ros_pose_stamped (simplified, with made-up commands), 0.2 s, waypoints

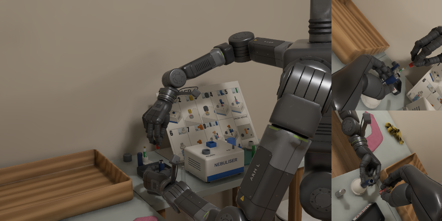R 504 -99 163, 11 -4 -99, 19 98 -2, 2, tips 14 38 124, 24 55 125, 6 55 125, -10 43 56, -22 41 51. L 482 -61 76, 16 -98 -10, -99 -16 0, 13, tips 15 -32 124, 24 -60 126, 6 -60 125, -10 -43 56, -22 -42 51. Base. Camera -38 1088 600, 38 -89 -25, -92 -38 -5
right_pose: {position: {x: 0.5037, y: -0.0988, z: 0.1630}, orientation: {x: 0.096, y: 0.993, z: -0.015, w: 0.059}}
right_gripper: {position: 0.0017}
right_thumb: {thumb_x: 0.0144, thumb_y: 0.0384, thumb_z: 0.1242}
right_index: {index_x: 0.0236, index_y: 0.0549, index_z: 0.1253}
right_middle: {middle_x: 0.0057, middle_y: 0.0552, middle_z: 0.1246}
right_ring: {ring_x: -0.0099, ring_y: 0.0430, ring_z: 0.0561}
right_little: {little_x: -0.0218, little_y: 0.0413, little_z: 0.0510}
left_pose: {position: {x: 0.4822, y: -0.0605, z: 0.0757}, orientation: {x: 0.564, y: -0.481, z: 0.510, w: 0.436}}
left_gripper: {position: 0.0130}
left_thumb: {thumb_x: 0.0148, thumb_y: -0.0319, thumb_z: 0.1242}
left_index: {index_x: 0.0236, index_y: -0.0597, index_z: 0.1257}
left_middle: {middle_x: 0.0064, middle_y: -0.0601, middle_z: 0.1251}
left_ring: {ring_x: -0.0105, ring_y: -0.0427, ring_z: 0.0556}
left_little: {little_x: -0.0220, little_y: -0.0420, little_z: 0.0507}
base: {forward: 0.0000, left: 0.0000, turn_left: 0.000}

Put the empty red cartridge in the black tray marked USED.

right_pose: {position: {x: 0.5184, y: -0.1207, z: 0.1513}, orientation: {x: 0.165, y: 0.978, z: -0.036, w: 0.122}}
right_gripper: {position: 0.0000}
right_thumb: {thumb_x: 0.0164, thumb_y: 0.0493, thumb_z: 0.1201}
right_index: {index_x: 0.0224, index_y: 0.0499, index_z: 0.1233}
right_middle: {middle_x: 0.0056, middle_y: 0.0513, middle_z: 0.1227}
right_ring: {ring_x: -0.0100, ring_y: 0.0432, ring_z: 0.0560}
right_little: {little_x: -0.0212, little_y: 0.0405, little_z: 0.0516}
left_pose: {position: {x: 0.4817, y: -0.0607, z: 0.0729}, orientation: {x: 0.565, y: -0.482, z: 0.509, w: 0.435}}
left_gripper: {position: 0.0003}
left_thumb: {thumb_x: 0.0142, thumb_y: -0.0547, thumb_z: 0.1154}
left_index: {index_x: 0.0214, index_y: -0.0476, index_z: 0.1217}
left_middle: {middle_x: 0.0053, middle_y: -0.0502, middle_z: 0.1209}
left_ring: {ring_x: -0.0107, ring_y: -0.0426, ring_z: 0.0556}
left_little: {little_x: -0.0213, little_y: -0.0411, little_z: 0.0514}
